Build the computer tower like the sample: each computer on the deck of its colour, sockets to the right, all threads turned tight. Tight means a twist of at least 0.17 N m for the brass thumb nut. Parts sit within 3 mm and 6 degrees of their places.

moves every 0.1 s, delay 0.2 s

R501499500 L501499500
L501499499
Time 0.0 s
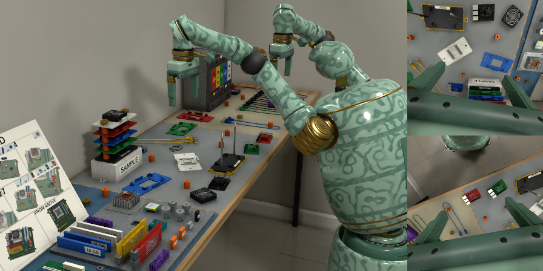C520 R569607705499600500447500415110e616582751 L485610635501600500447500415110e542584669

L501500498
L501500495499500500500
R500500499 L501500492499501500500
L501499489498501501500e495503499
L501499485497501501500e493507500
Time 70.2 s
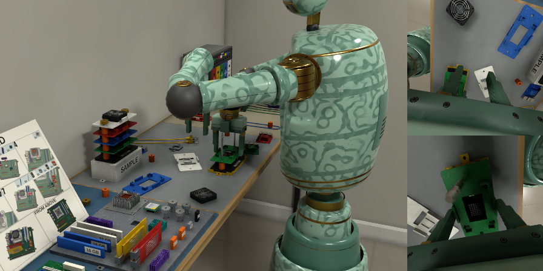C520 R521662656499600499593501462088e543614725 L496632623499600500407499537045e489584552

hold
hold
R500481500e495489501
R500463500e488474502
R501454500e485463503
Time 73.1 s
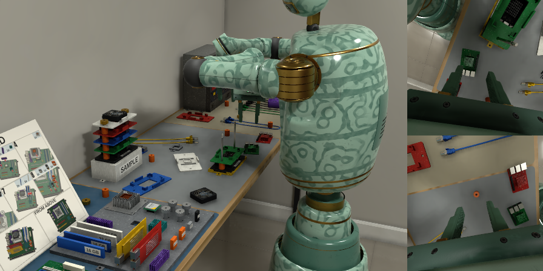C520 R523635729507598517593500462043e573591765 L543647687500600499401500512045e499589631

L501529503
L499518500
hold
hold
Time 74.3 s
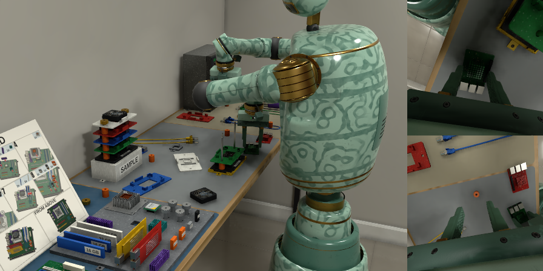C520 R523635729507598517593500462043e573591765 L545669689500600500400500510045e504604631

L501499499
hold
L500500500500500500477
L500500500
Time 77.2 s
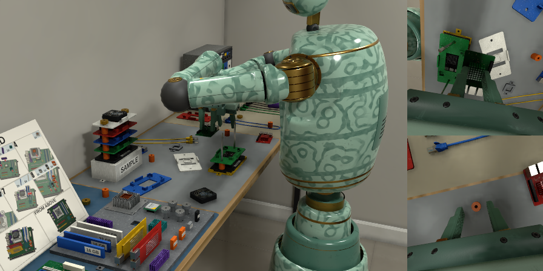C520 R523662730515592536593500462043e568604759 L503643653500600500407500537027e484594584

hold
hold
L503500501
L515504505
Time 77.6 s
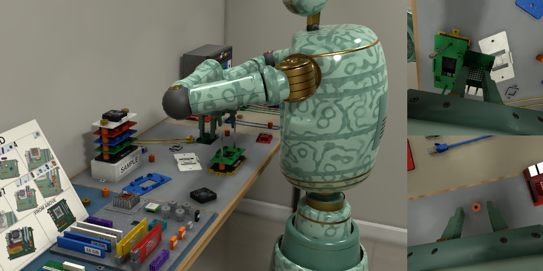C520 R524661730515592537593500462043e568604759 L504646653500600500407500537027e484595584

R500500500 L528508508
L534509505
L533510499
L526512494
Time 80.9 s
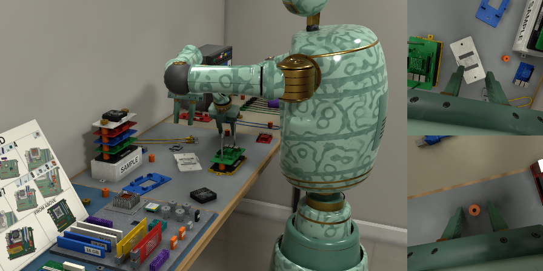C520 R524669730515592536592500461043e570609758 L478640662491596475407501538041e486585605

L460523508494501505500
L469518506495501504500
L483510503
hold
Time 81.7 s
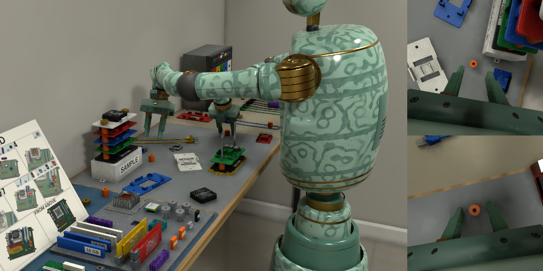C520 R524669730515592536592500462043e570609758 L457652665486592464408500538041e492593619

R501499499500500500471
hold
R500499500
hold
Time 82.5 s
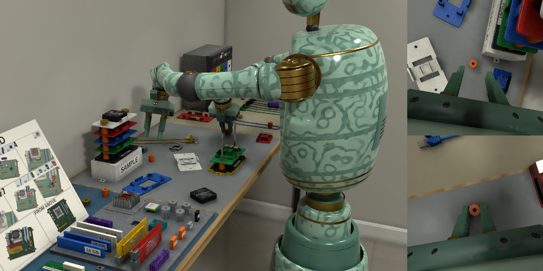C520 R524665730515592536593500462019e569606759 L457652666485592464408500538041e492593619

R501464490
R501466478
R502471466e474473488
R502476458e470477481
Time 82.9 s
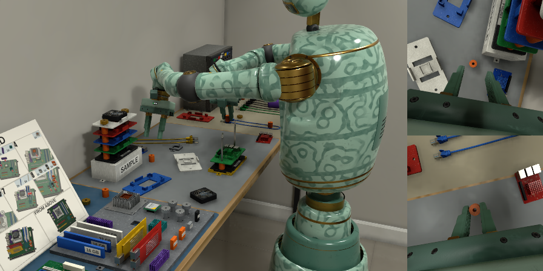C520 R524650726514592536593500462019e564593760 L457652666485592464408500538041e492593619

R502479454e467477475
R502480452e467476472
R503480452500500500500e469477469
R502480453e471478466
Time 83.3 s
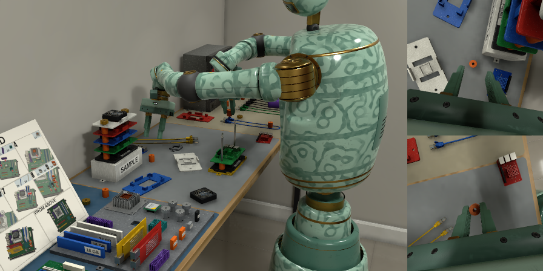C520 R525640707514592536593500462019e551583750 L457652666485592464408500538041e492593619

R502481453e474479465
R502482452500500499500e476481463
R502485451
R502491451
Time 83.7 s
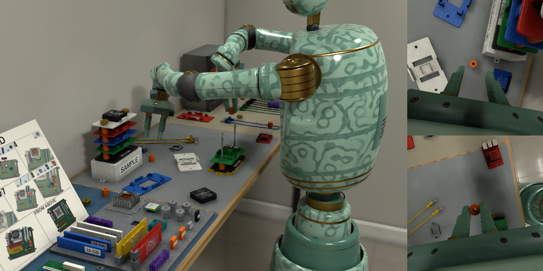C520 R525632686515592536593500462019e539573734 L457652666485592464408500538041e492593619

R502496456
R502498463e489500468
R501500476
R501500490
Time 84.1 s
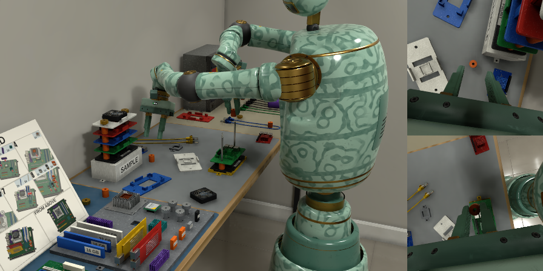C520 R526629667515592537593500462019e532570717 L457652665485592464408500538041e492593619

R501500498
hold
hold
R501502504
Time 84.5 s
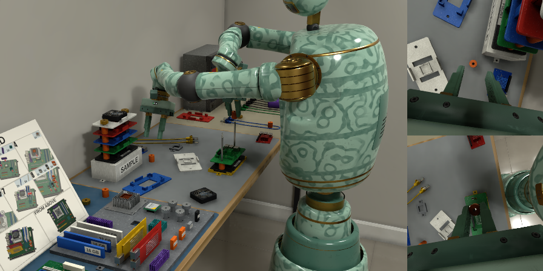C520 R526630665515592536593500462019e531570715 L457652666485592464408500538041e493593619

R503506513499500501500
R503509516
R502509511
R501508504
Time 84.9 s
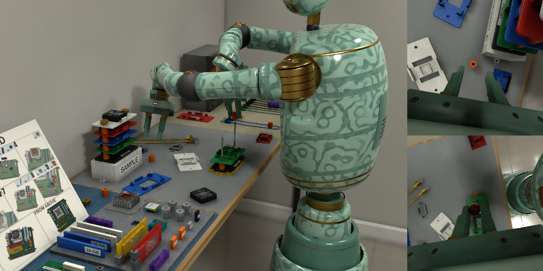C520 R527632669514593535593500462019e533572720 L457652666485592464408500538041e492593619

R501507500
R501507500
R501507500
R500505500
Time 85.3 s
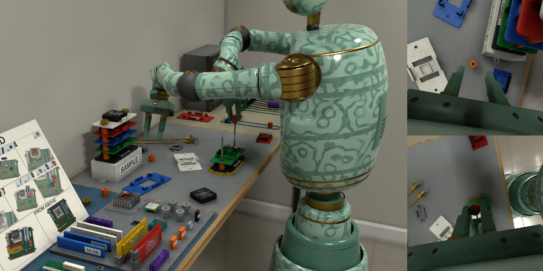C520 R527635670514592535593500462019e533575721 L457652665485592464408500538041e493593619

hold
hold
hold
R501512499 L500513495
R501526499500500501500 L500527491499500500500
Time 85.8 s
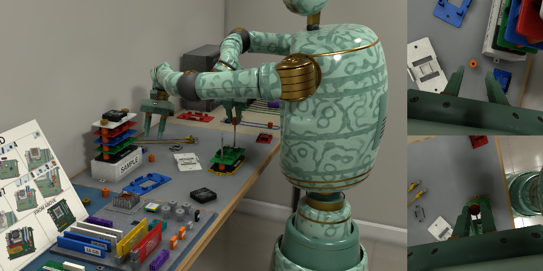C520 R527637670514593535593500462019e533576721 L457652666485592464408500538041e493593619

R500533500e501531500 L499530490
R500532500e502532500 L498525492
R501530500e503528499 L499519495
R500526499e503524498 L499514497
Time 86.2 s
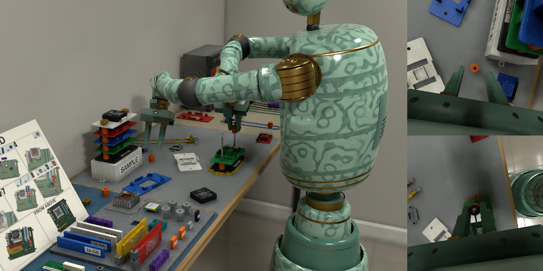C520 R527648670514592536593501462019e533587721 L456662662486592463408501538041e493599617

R500519499e503518499 L500511498
R501514500500500500513e503513499 L501510499
R501507500 L500505500
hold
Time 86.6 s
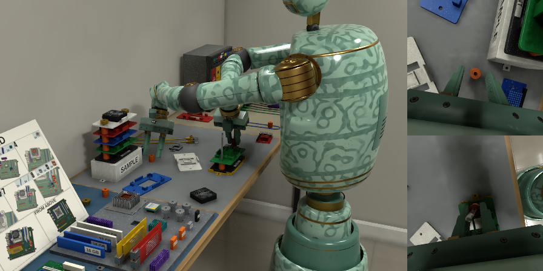C520 R527658670513592536593501462019e534596720 L456669661485592463408501538041e494602618

hold
hold
hold
L501499500500500500473
hold
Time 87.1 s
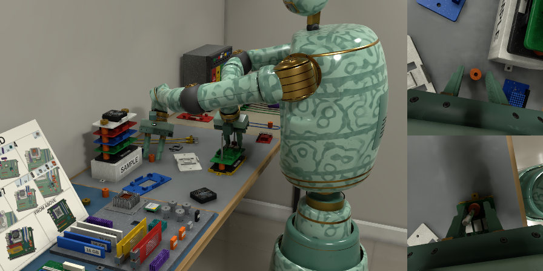C520 R527659670514592536593501463032e535596720 L456669661485592463408500538041e495602618

hold
L500500499
hold
L500500500500500500495
R500491500
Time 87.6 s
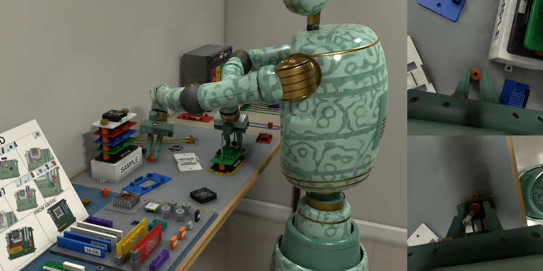C520 R527659670513592536593501463032e535596720 L456669661485592463408501538019e495602618

R500476500
R500462500
R501456500e496463501
R500456502e499464505
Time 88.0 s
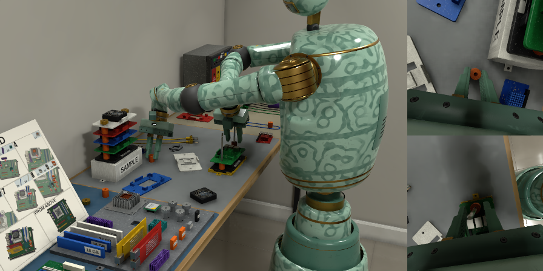C520 R527650670513593535593501463032e533587720 L456669661485592463408501538019e495602618

R499457507499501501500e503465510
R497468519496501504505
R493486535493501508500
R491499546490501509507 L501500500
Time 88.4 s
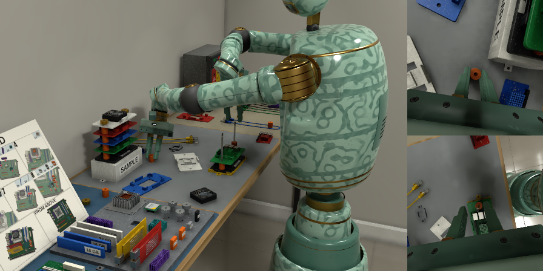C520 R526633674511594533592503462034e535574726 L456669661485592463408501538019e494602618

R490504548490502510500e540529559
R490504547490502510503e545533552
R490503547490501510500e550533546
R491502542491501509500e547528535
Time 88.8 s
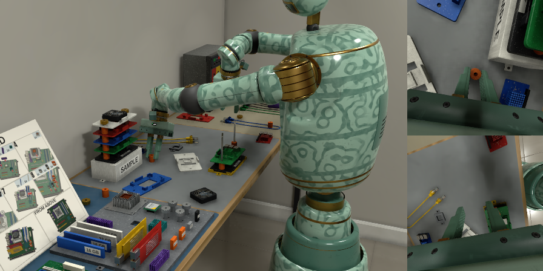C520 R522633694497598518590510459044e551585750 L456669661485592463408501538019e494602618

R492502535493501508500e540522524
R495501522496501506500e527514514
R498500510
R500500502500500501503
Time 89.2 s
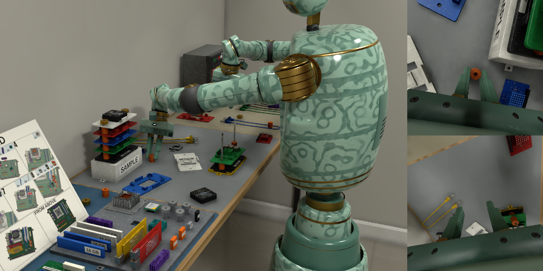C520 R519634709486599507589516456044e569594762 L456669661485592463408501538019e494603618

R500500499501500500500
hold
hold
hold
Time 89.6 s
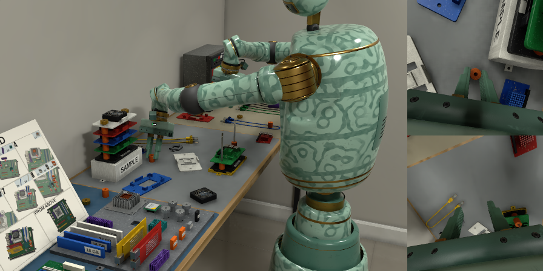C520 R519634709485599507588516456047e569595762 L456669661486592463408501538019e494602618

L501484503
L503468506
L505460506
L510461503500499500500
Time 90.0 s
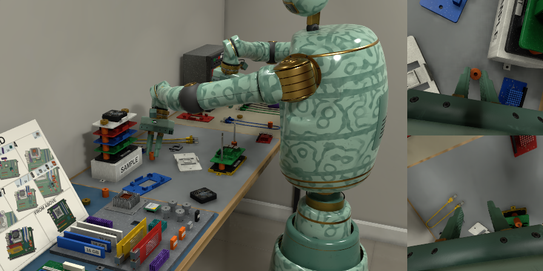C520 R519634709486599507588516456047e569595762 L456663662485592464408500538019e493599617

L521463497
L534466490
L543470484
L548475482
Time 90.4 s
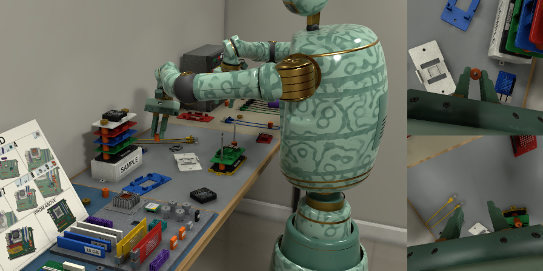C520 R519634709486599507588516456047e569595762 L465647662484592464407499538019e488590611

L551481482
L553484483
L553486484
L555486484e501478499
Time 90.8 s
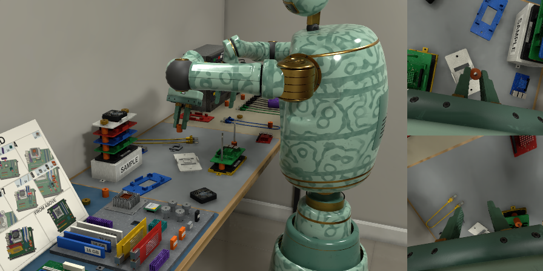C520 R519634709486599507588516456047e569595762 L486638655484592465408499538019e485578603

L554487485500499499500e502481502
L553488485e504481507
L546490487
L535491491
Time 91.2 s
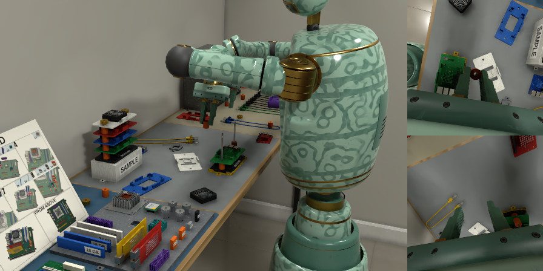C520 R519634709486599507588516456047e569595762 L508632648484592465407499538019e486569604

L520495495
hold
hold
hold
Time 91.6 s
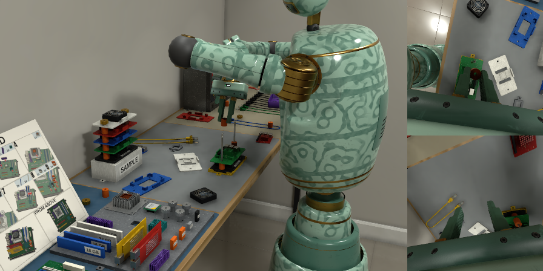C520 R519634709485599507588516456047e569595762 L518630646485592464407499537019e487565606

hold
hold
L499502495
L497505486
L496507483499500500500
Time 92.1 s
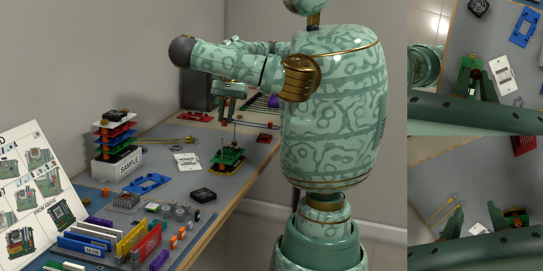C520 R519634709485599507588516456047e569595762 L517630645485592464407500537019e487565606

L497508489
L499508495
L500507499
L501507500
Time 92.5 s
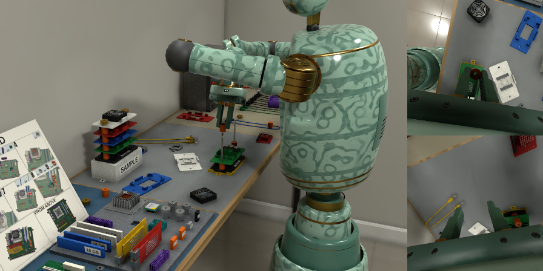C520 R519634709486599507588516456047e569595762 L516634641485592464407500537019e485567602

L501507500
L500505500
hold
hold
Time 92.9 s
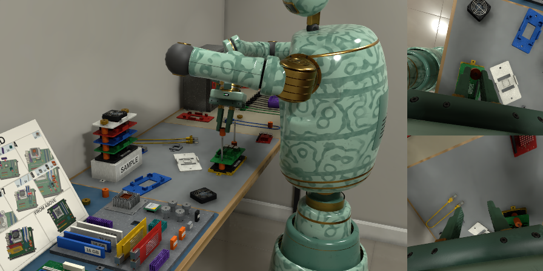C520 R519634709486599507588516456047e569595762 L516637641485592464407500537019e485570602

hold
L501513500
L501526500
L501532500
L501532500501500500500e499532498
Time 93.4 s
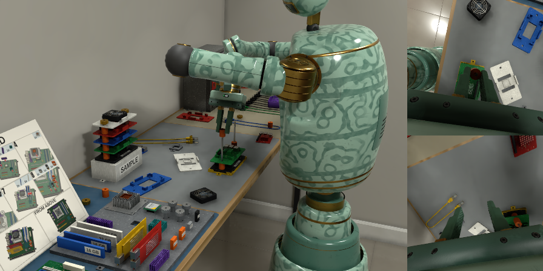C520 R519634709485599507588516456047e569595762 L516641641485592463407500537019e485574603

L501530500
L500527500
L500520500
L501514500501500500513
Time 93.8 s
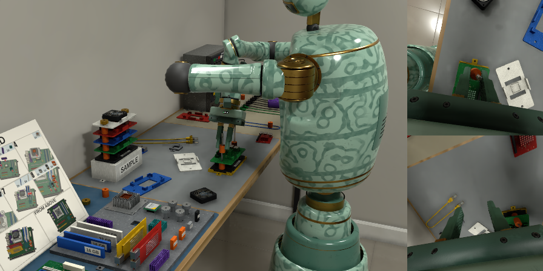C520 R519634709485599507588516456047e569595762 L516654641486592464407500537019e485586603

L501507500
hold
hold
hold
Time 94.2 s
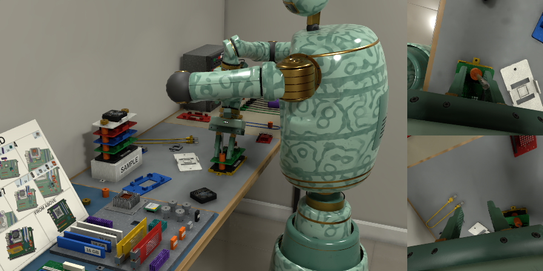C520 R519634709485599507588516456047e569595762 L516659641486592464407500537032e486589602

hold
L500483499
L500465499e497471499
L500455500e498464499
L499453499499500499510
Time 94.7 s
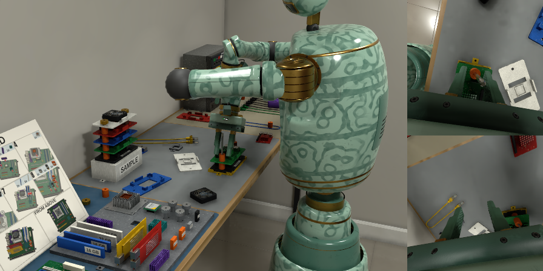C520 R519634709486599507588516456047e569595762 L516652641485592465407500537032e485583602

L494456497500501499500
L486461493502502499528
L472478486504503497500
L459495481506504496510e493517445
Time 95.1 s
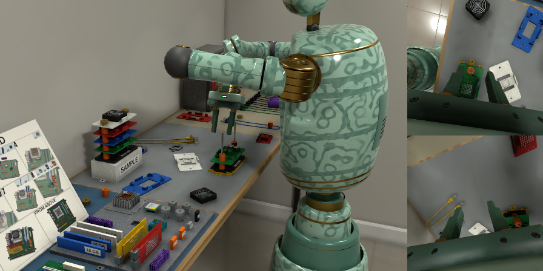C520 R519634709485599507588516456047e569595762 L513634639486593466408500539070e484568597

L454508480507505496500
L454514480507505496504
L455518480507505496500
L455521480508505496504
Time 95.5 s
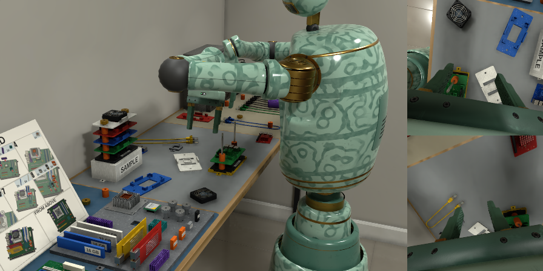C520 R519634709485599507588516456047e569595762 L495635631490597477411502545084e483578574

L455522480508505497500
L455522480507505497504
L456522480507505497500
L457522481508505497504
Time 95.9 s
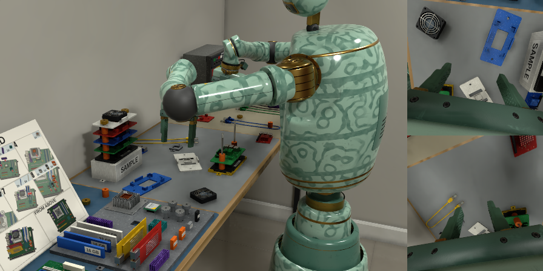C520 R519634709485599507588516456047e569595762 L475644623495599488414502551092e488591558

L458524481507505497500
L463526483506505498500
L476529490504503499500
L491529496502501500500
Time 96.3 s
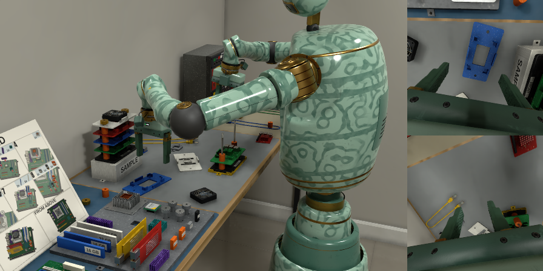C520 R519634709485599507588516456047e569595762 L458654614500600498418501558096e492600552

L499519500
L500507500
hold
hold
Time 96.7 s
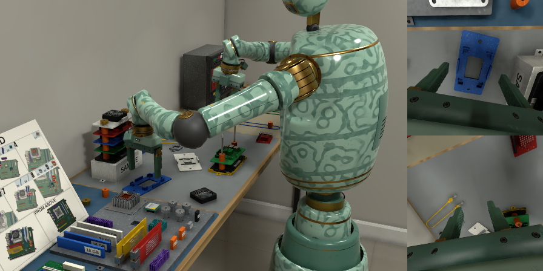C520 R519634709485599507588516456047e569595762 L455662613501600500419501558096e493604553

L505507504
L508514506501499500500
L506516505
L502513501
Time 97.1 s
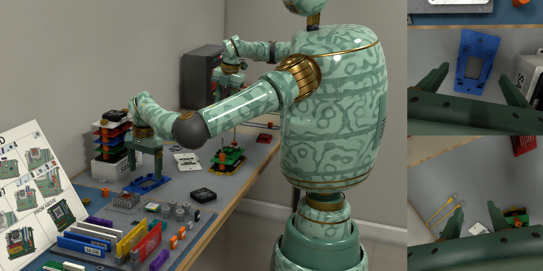C520 R519634709486599507588516456047e569595762 L457665615500600500418500558096e494605553

L501513500
L500512500
L500507500
hold
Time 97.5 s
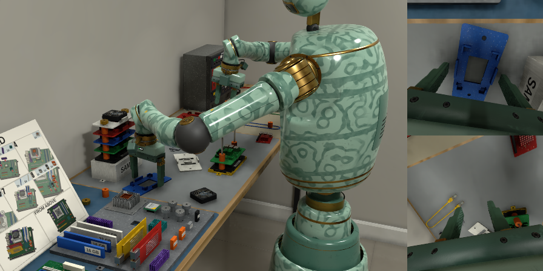C520 R519634709485599507588516456047e569595762 L457671615500600500418500558096e494608554

hold
L501500500500500501474
hold
hold
L500499499
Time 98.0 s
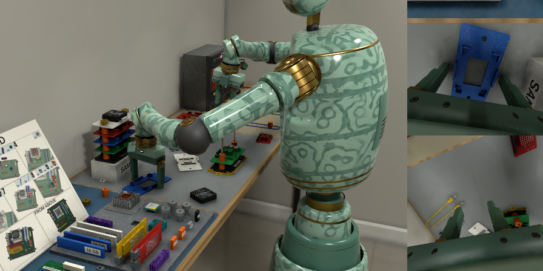C520 R519634709485599507588516456047e569595762 L457672615500600500418500558082e495609554

L500496499
L500483500500500500494
L501468500
L503461501
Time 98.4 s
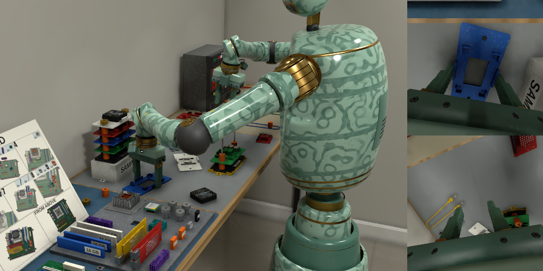C520 R519634709486599507588516456047e569595762 L457670615500600500418500558075e494607553

L507459505499499499500
L518463513499497499500
L530469522500496500500
L538473528500495500500
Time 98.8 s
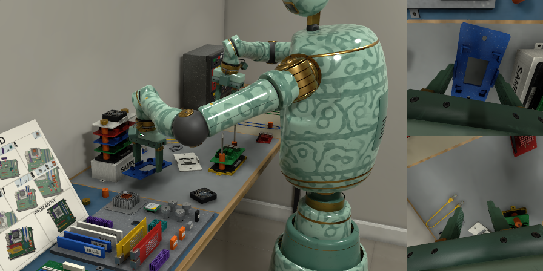C520 R519634709486599508588516456047e569595762 L459654617500600500417500556075e492599553

L541475531500495499500
L542477532500495499500
L542478532500495499500e489486527
L543478532500494500500e489484531
